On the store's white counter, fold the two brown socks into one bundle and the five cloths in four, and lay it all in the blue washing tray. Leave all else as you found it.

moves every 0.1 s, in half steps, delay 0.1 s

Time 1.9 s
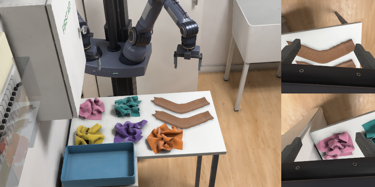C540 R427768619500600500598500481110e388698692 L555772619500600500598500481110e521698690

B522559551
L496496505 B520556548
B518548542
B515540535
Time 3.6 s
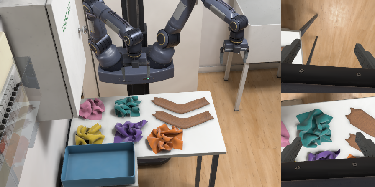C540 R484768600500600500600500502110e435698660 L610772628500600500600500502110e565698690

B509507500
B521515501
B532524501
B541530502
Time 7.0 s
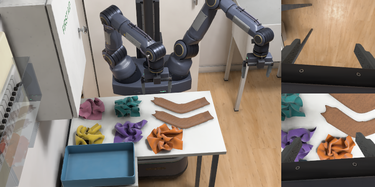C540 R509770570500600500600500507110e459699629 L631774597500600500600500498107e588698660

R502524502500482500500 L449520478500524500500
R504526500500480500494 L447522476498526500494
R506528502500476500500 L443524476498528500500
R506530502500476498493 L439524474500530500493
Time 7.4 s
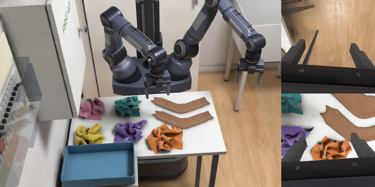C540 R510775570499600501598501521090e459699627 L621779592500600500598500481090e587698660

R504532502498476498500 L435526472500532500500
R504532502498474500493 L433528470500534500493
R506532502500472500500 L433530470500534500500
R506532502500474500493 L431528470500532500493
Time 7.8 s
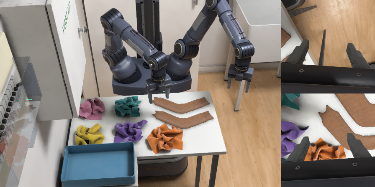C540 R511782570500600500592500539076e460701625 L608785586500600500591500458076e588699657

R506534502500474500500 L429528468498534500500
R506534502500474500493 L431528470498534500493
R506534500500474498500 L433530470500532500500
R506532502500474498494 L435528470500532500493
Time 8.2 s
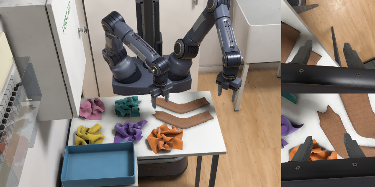C540 R513790570499600500583500556062e461703622 L593791579500600500577500437062e588700650

R506530502500474500500 L437526472500532500500
R506530502498476500494 L439524474498530500495
R506530502498478500500 L441524474498528502500
R504526502500478500496 L445524476500528500495
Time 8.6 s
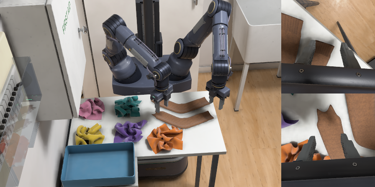C540 R515797570500600500570500571050e462705618 L580798572500600500560500420050e588703641

R504524502500480500500 L451522478500524500500
R504522502500482498496 L451520478500522500497
R502520502500484500500 L461516483498520500500
R502516502500488500500 L466512487498518500500
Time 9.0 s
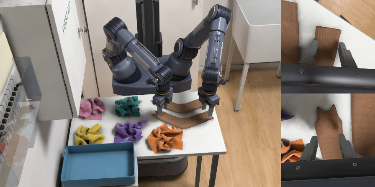C540 R516802570500600500559500581042e463707616 L569803567500600500545500410042e587706633

R502508502500492500500 L480506493500510500500
L492500498
hold
hold
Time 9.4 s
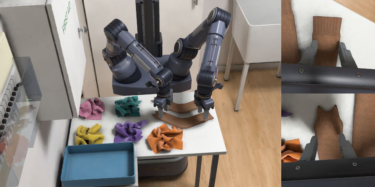C540 R516805570500600500553500585042e464708614 L564805565500600500537500407042e586707629

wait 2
R498498504 L498498504
hold
L498496502
R498498502
hold
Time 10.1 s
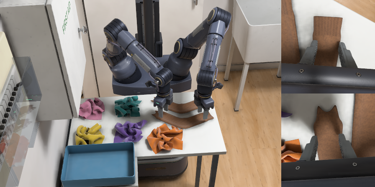C540 R516805571500600500553500585042e463708614 L564804565500600500537500407042e586707630

R498500502 L498502502
R498510502 L498510504
R498520502 L500520504
R498524502 L500522502
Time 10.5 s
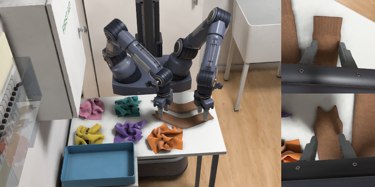C540 R516805571500600500553500585042e464708614 L564805565500600500537500407042e586707629

R498520502 L500518502
R498514502 L498514502
R500508502 L498510502
R500506502 L498506502
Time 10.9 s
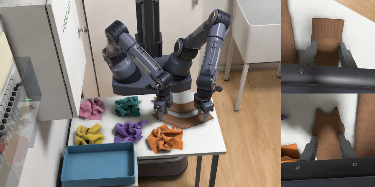C540 R516810571500600500553500585042e465710613 L564810565500600500537500407042e586709627

R498506502 L500504502
L500504502
R498502502
hold
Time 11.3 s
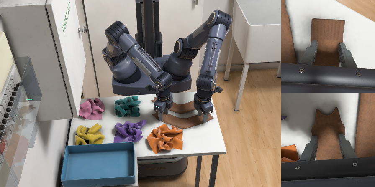C540 R516811571500600500553500585042e465710612 L564811565500600500537500407042e586709627

hold
R498504502500500500490 L498502502500500500490
R498504502500500500490 L498502502500500500490
R498502502500500500490 L498502502500500500490
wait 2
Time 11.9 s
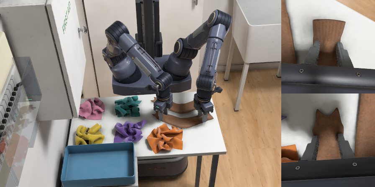C540 R516811570500600500553500585032e465710612 L564811565500600500537500407033e586709627

L500502502
R498502502500500500490 L500502502500500500490
R498502502500500500490 L500502502500500500490
R498502502500500500504 L498502502500500500503
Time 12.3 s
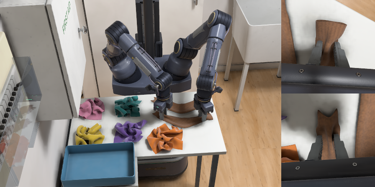C540 R516811570500600500553500585022e465710612 L564811565500600500537500407023e586709627

hold
R498502502500500500493 L500502502500500500493
L500502502500500500490
L500502502500500500490
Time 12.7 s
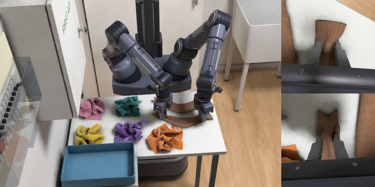C540 R516811570500600500553500585025e465710612 L564811565500600500537500407026e586709627

R498502502500500500490 L498502502500500500490
hold
R500502502500500500503
R500504502500500500492 L500502502500500500492
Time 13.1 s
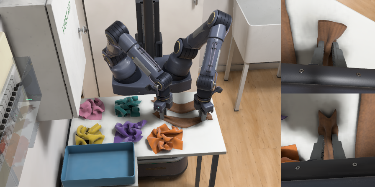C540 R516811570500600500553500585015e465710612 L564811565500600500537500407016e586709627

R498504502500500500492 L500502502500500500492
R498502504500500500491 L498502502500500500492
R498502504500500500491
R498504502502500500491 L500502502500500500495
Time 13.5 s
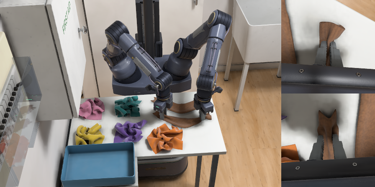C540 R516811570500600500553500585010e465710612 L564811565500600500537500407006e586709627

hold
hold
hold
R498502502500500500495
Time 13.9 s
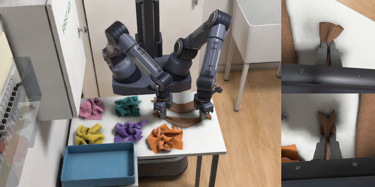C540 R516811570500600500553500585007e465710612 L564811565500600500537500407004e587709627

hold
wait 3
R498496506 L500496506
R498490508 L500488510
R498482512 L498482512
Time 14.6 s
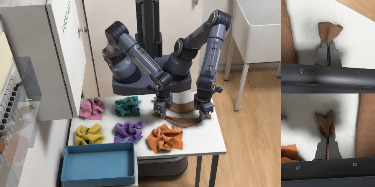C540 R516811571500600500553500585003e465710612 L564811565500600500537500407004e587709627

R498476512 L498476512
R500476512 L498476512
R500476512 L498476512
R498478512 L498480510
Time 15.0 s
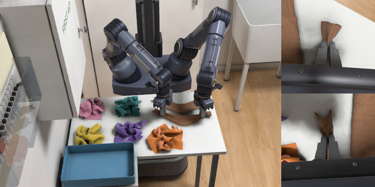C540 R516807573500600500553500585003e463708615 L564806567500600500537500407004e586707631

R498484510 L498482508
R498492506 L498490506
R498496502
L500498502
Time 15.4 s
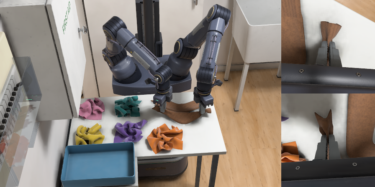C540 R516803574500600500553500585003e462706617 L564803569500600500537500407004e586705633

hold
hold
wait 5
R499490518 L497488516
R499480532 L497480532
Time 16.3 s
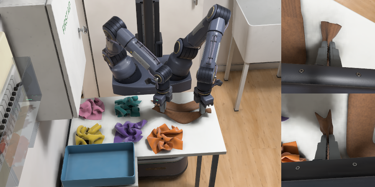C540 R516803574500600500553500585003e462706617 L564803569500600500537500407004e586705633

R497478538 L497480540
R497484538 L497484538
R499490536 L499490534
R499494536 L499494536
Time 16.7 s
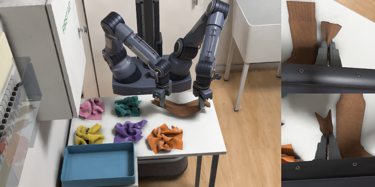C540 R516799582500600500553500585003e460703621 L564799577500600500537500407004e586702640

R497500538 L499500538
R497506540 L497504540
R499512542 L497512542
R499516540 L499516540
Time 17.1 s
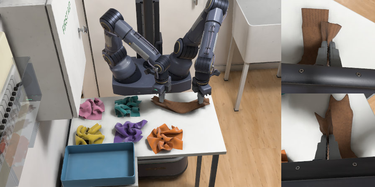C540 R516800590500600500553500585003e459701625 L563800584500600500537500407004e586700647

R497516532 L499518532
R497516524 L497516522
R498518514 L498516514
R498518508 L500516510
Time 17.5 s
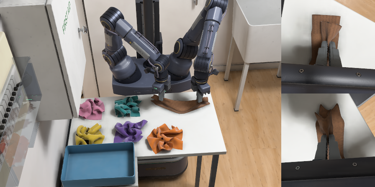C540 R515804596500600500553500585003e459700627 L563804590500600500537500407004e586699650

R498516506 L500516506
R498516504 L498516504
R500518504 L498516504
R500516502 L498516502
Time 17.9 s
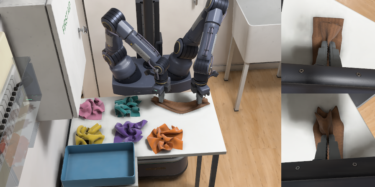C540 R515808597500600500553500585003e461701626 L563808591500600500537500407004e586700648

R498508502
R498502502 L500502502
hold
hold
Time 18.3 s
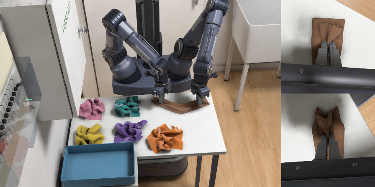C540 R515810597500600500553500585003e462701625 L563810591500600500537500407004e586700647

hold
R498500502500500500513 L498498502500500500512
hold
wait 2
R498498502500502500514 L498500500500500498514
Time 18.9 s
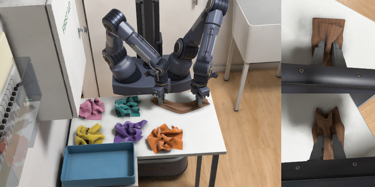C540 R515810597500600500553500585016e462701625 L563810591500600500537500407016e586700647

hold
hold
hold
hold
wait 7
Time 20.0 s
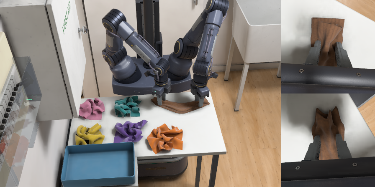C540 R515810597500600500554500584030e462701625 L563810591500600500537500407030e586700646

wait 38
R500498502498500500512 L500498502500500500512
hold
hold
R498500502
hold
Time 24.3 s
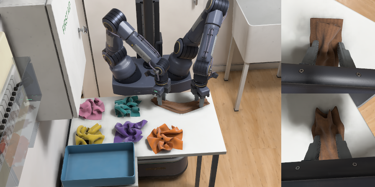C540 R515810597500600500554500584036e462701625 L564810591500600500537500407042e586700646

hold
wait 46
R498490500 L498490502
R498480500 L498480502
R500474502 L498474502
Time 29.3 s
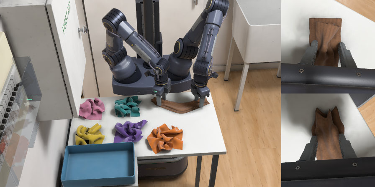C540 R515809597500600500554500584042e462701625 L563809591500600500537500407042e586700647

R500472502500500500508 L498472502498500500509
R498474502 L500472502
R498476502 L500476502
R500486502 L498486502
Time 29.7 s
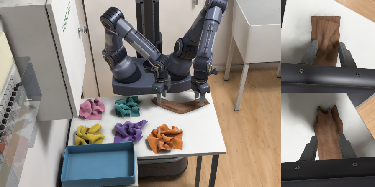C540 R515804597500600500554500584042e459699628 L563803591500600499537499407042e585699651

hold
hold
hold
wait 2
R496500502500508500500 L506498502500492502500
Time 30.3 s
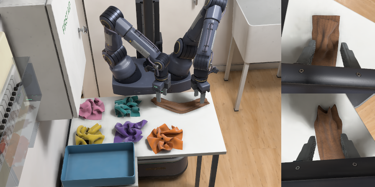C540 R516802597500600500554500584050e459699628 L563802591500600500537499407051e585698652

R496500504500518500500 L514496504500482504500
R498500504500524500500 L520494505500474504500
R496500504500528500500 L522494505500472504500
R496500504500530500500 L524494503502470504500
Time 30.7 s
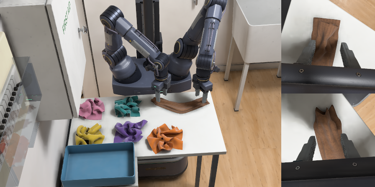C540 R515802597500600500563500578050e459699629 L566801592498600500548500412051e585698654

R496500504500532500500 L524494505502468504500
R496500504500534500500 L526494505502466504500
R494500504500536498496 L526492505502466506495
R494500504500536498500 L528492505502464506500
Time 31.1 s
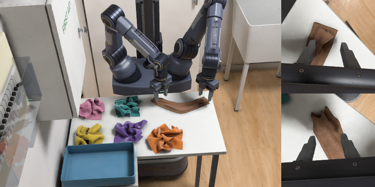C540 R515803598500600500579500561050e460698630 L572800592495600500567503426051e585698656

R496500504500536500500 L528492505502462506500
R496500504500538500500 L528492507504462504500
R496500506500538500500 L530492507504462504500
R494500506500538500500 L530492505504462506500
